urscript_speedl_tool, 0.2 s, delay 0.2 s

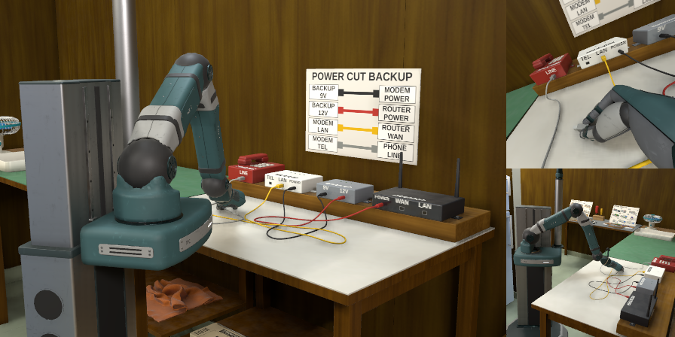R -97 436 1801, -43 51 74, 90 16 40, 1, tips 10 32 126, 17 51 125, 7 44 66. Base. Camera 453, 0 17 99, 100 1 0

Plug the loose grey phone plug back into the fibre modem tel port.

speedl(in_tool([0.000, 0.000, 0.000, 0.00, 0.00, 0.00]), a=5)
rq_move(255)
set_thumb([-0.020, -0.052, 0.011])
set_index([-0.002, 0.030, 0.011])
set_middle([0.000, 0.000, 0.000])
set_base([0.000, 0.000, 0.00])
